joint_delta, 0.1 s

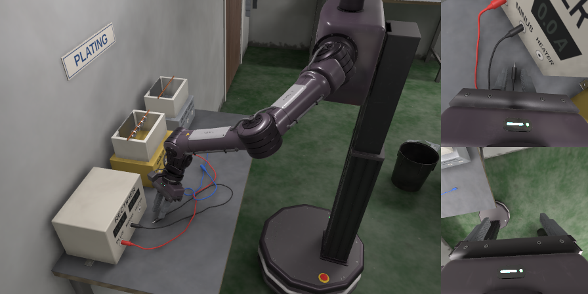R joints -18 139 21 93 -82 46 114, 462 -390 447, 0 0 -100, 0 -100 0, 110. L joints 55 60 -80 75 -53 -39 155, 531 496 41, 25 43 -87, 86 -51 0, 28. Torso joints 807. Base. Camera 80 1158 925, 26 -74 -62, -95 -32 -1

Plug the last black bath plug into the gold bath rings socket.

R501500500501500500500500 L485487494477532503485500 B500500500
